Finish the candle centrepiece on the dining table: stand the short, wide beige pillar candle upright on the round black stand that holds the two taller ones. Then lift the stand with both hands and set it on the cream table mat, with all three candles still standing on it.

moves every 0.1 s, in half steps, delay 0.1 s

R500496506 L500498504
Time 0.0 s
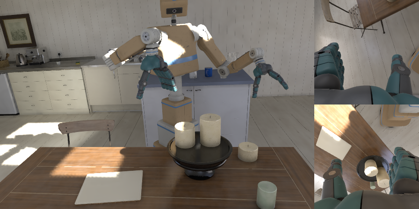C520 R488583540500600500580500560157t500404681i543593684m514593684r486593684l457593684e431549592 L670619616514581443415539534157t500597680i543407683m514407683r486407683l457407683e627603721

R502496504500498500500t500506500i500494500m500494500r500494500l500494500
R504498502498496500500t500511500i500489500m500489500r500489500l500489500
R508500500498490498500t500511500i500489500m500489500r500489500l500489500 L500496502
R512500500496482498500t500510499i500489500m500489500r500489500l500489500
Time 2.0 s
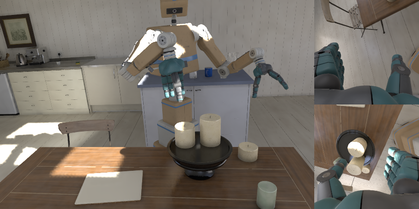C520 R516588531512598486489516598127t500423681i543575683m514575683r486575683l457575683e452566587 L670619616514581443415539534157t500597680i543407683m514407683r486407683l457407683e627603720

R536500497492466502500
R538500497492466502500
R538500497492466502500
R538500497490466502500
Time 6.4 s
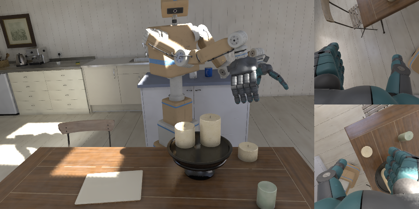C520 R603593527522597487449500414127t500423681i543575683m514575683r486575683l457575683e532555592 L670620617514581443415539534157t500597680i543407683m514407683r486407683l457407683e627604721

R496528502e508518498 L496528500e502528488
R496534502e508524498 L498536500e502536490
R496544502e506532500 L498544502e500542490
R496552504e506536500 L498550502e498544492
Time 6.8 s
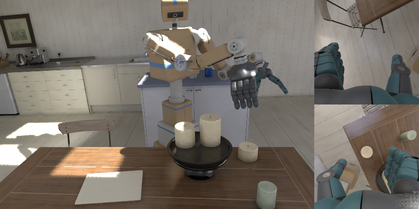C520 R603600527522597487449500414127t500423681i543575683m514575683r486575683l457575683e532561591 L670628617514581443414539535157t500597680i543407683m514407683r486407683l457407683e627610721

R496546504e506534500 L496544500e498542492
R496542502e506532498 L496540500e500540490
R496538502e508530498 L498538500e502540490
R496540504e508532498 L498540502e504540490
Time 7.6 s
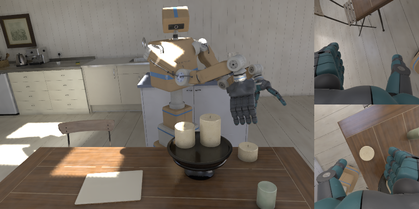C520 R603622527522597487448500414127t500423681i543575683m514575683r486575683l457575683e532585591 L670650617514581443414539534157t500597680i543407683m514407683r486407683l457407683e627632721

R496538504e506532496 L498536502e504538490
R496538502e506532496 L498538502e502540492
R496540502e506532496 L496538502e502540490
R496536502e506532496 L498536500e504538490
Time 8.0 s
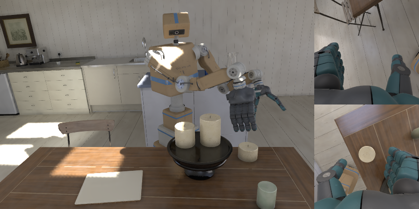C520 R603631527522597487449500414127t500423681i543575683m514575683r486575683l457575683e532595591 L670659617514581443414539534157t500597680i543407683m514407683r486407683l457407683e627642721

R496536504e506534496 L498538500e504538490
R496538502e506534496 L498538502e504540492
R496538502e506534496 L498536502e504540492
R496536502e506534496 L498536502e504540492
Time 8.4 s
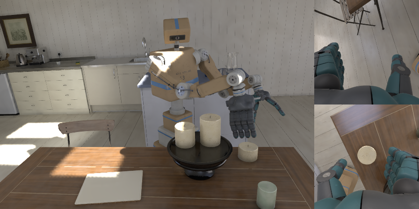C520 R603639527522597487448500414127t500423681i543575683m514575683r486575683l457575683e532602590 L670667617514581443414539534157t500597680i543407683m514407683r486407683l457407683e628649721

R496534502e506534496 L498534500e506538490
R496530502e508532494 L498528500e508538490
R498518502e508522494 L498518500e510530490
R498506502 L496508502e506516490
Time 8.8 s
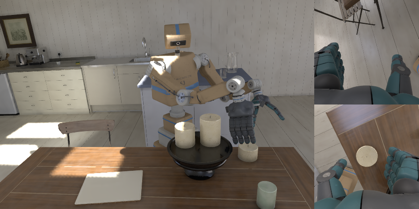C520 R603647527522597487448500414127t500423681i543575683m514575683r486575683l457575683e532614589 L670675617514581443414539534157t500597680i543407683m514407683r486407683l457407683e630659721

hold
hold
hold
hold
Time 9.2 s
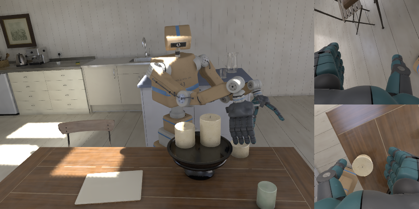C520 R603647527522597487448500414127t500423681i543575683m514575683r486575683l457575683e532614589 L670675617514581443414539534157t500597680i543407683m514407683r486407683l457407683e630660721

hold
R492500508t500504500i500494500m500494500r500494500l500494500
R488502516
R482510526
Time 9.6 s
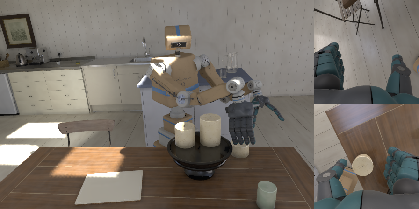C520 R602647528522597487448500414123t500424681i543573683m514573683r486573683l457573683e532615589 L670675617514581443414539534157t500597680i543407683m514407683r486407683l457407683e630660721

R478518532t500501500i500499500m500499500r500499500l500499500
R478532530t500506501i500497501m500497501r500497501l500497501
R482544526500500498500t500502500i500499500m500499500r500499500l500499500
R488550518t500504500i500497500m500497500r500497500l500497500
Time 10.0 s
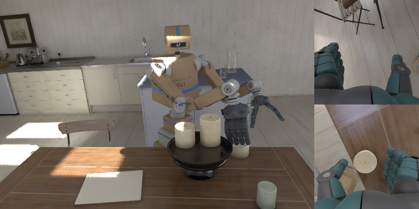C520 R598654534522596486448500414115t500428681i543568684m514568684r486568684l457568684e527628593 L670675617514581443414539535157t500597680i543407683m514407683r486407683l457407683e630660721

R492548510t500509500i500496500m500496500r500496500l500496500
R496542504t500500499i500501500m500501500r500501500l500501500
R496536504
R496526502
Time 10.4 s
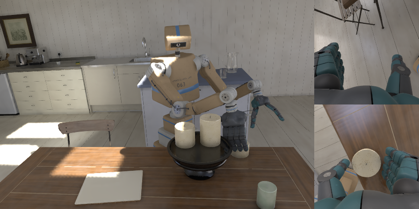C520 R598665535523596487448500414111t500431680i543568684m514568684r486568684l457568684e525633596 L670675617514581443414539534157t500597680i543407683m514407683r486407683l457407683e630660721

R496520502
R498512502
R498504502t500499500
R498500502
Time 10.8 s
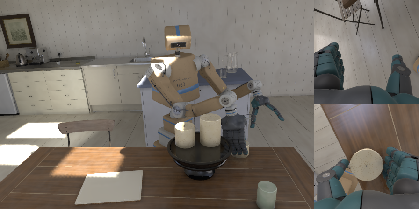C520 R597668535522597487448500414114t500429680i543569684m514569684r486569684l457569684e525635597 L670675617514581443414539534157t500597680i543407683m514407683r486407683l457407683e630660721

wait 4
R496496502
R494494502
R494494502
hold
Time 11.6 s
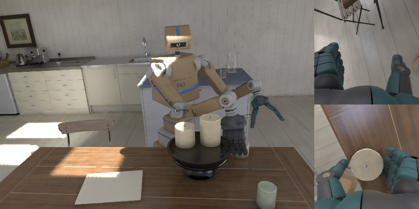C520 R597668536523596487448500414114t500428680i543569684m514569684r486569684l457569684e525635597 L670675617514581443414539534157t500597680i543407683m514407683r486407683l457407683e630660721

hold
Rt500505500i500496500m500496500r500496500l500496500
Rt500506500i500495500m500495500r500495500l500495500
hold
Rt500506500i500495500m500495500r500495500l500495500
Rt500506500i500495500m500495500r500495500l500495500
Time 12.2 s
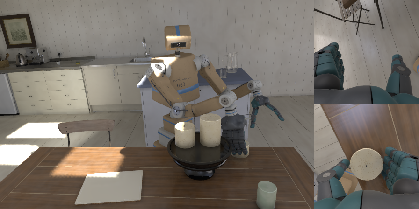C520 R597668536523597487448500414106t500433680i543564684m514564684r486564684l457564684e525635597 L670675617514581443414539534157t500597680i543407683m514407683r486407683l457407683e630660721

Rt500506500i500495500m500495500r500495500l500495500
Rt500506500i500495500m500495500r500495500l500495500
Rt500506500i500495500m500495500r500495500l500495500
Rt500501500i500495500m500495500r500495500l500495500
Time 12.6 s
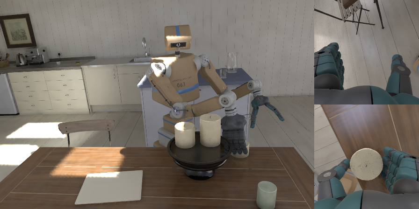C520 R597668536523597487448500414095t500438680i543559684m514559684r486559684l457559684e525635597 L670675617514581443414539534157t500597680i543407683m514407683r486407683l457407683e630660721

Ri500495500m500495500r500499500l500495500
Ri500495500m500499500r500501500l500495500
Ri500495500l500495500
Rm500501500
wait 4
Rt500504501i500499500m500499500r500499500l500499500
Rt500515500i500494500m500494500r500494500l500494500
Rt500526498i500489500m500489500r500489500l500489500
Rt500531496i500487499m500487499r500487499l500487499
Rm500487499r500487499
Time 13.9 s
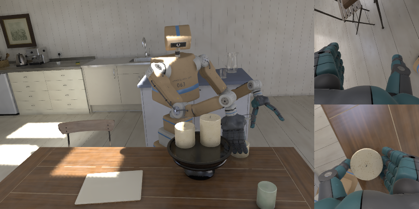C520 R597668536522597487449500414087t500442680i543555684m514555684r486555684l457555684e525635597 L670675617514581443414539534157t500597680i543407683m514407683r486407683l457407683e630660721

Rt500530496i500486499m500485499r500485499l500486499
hold
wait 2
R496490500
R496484500
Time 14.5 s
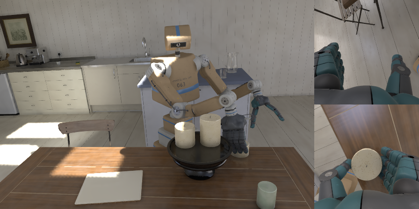C520 R597668536522597486448500414083t500444680i543553684m514553684r486553684l457553684e525635597 L670675617514581443414539534157t500597680i543407683m514407683r486407683l457407683e630660721

R498468500
R500454502
R500434500500502500500
R500422496500504500500
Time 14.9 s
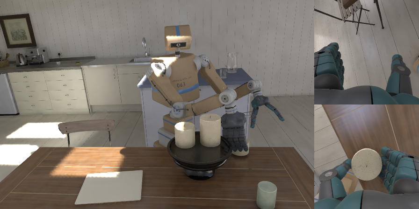C520 R597662535522597487448500414082t500444680i543553684m514553684r486553684l457553684e526631594 L670675616514581443414539534157t500597680i543407683m514407683r486407683l457407683e630660721

R500408490498506498500
R500404488498508498500
R500398484498510498500
R498396478500512498500
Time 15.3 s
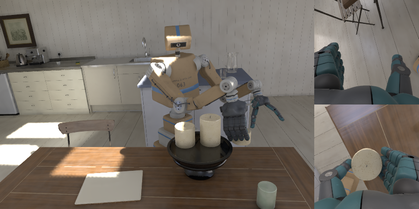C520 R598643533523596484444500417082t500444680i543553684m514553684r486553684l457553684e528620589 L670675617514581443414539534157t500597680i543407683m514407683r486407683l457407683e630660721

R496398474500514498500
R492400470498514498500
R487402466496514498500
R479404460496516498500
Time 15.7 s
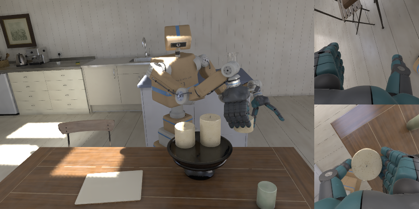C520 R597622526522596482435500424082t500444680i543553684m514553684r486553684l457553684e531603584 L670675617514581443414539534157t500597680i543407683m514407683r486407683l457407683e630660721

R469410456496516498500
R459418451496514496500
R447426449496514496500
R439434447496514498500
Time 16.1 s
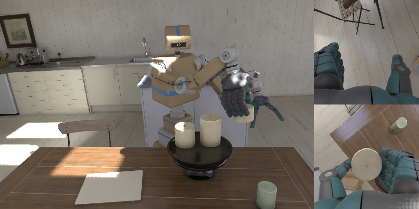C520 R590604516522595477427500432082t500444680i543553684m514553684r486553684l457553684e528587580 L670675617514581443414539534157t500597680i543407683m514407683r486407683l457407683e630660721

R433444445496512498500
R427454447496510498500
R419462449496512498500
R415470453498512498500
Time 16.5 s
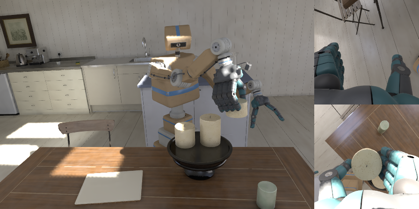C520 R576593503521594474421500438082t500444680i543553684m514553684r486553684l457553684e520576577 L670675616514581443414539534157t500597680i543407683m514407683r486407683l457407683e630660721

R411478457498512500500 L500496502
R409488463498514500500
R406500469500518502500
R406514475502520502500
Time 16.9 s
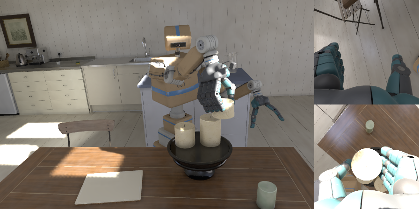C520 R556591493518594471415500447082t500444680i543553684m514553684r486553684l457553684e510574573 L670675616514581443414539535157t500597680i543407683m514407683r486407683l457407683e630660721

R412530483504524502500
R422546487506528502500
R444558489506526504500
R464562493504524504500
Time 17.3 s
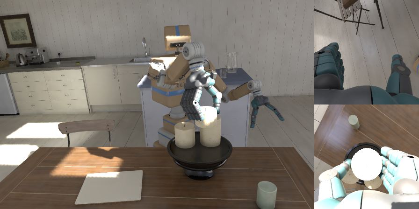C520 R538599487512595473407501463082t500444680i543553684m514553684r486553684l457553684e502580571 L670675616514581443415539535157t500597680i543407683m514407683r486407683l457407683e630660721

R482560498504518502500
R490552500502512500500
R496538504502508500500
R498526506
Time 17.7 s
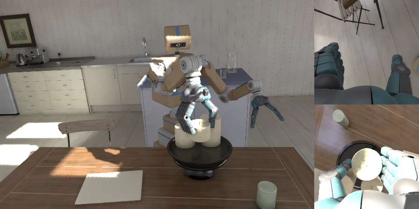C520 R534613485507596474403501475082t500445680i543553684m514553684r486553684l457553684e500588571 L670675616514581443415539535157t500597680i543407683m514407683r486407683l457407683e630660721

R498512506500502502500
R498504506
R500498506
hold
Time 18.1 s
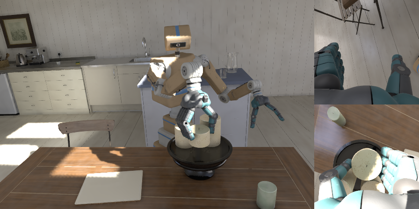C520 R534617485506597474403500476082t500444680i543553684m514553684r486553684l457553684e500590571 L670675616514581443415539535157t500597680i543407683m514407683r486407683l457407683e630660721

hold
hold
R500500506
R500508504
R500522504
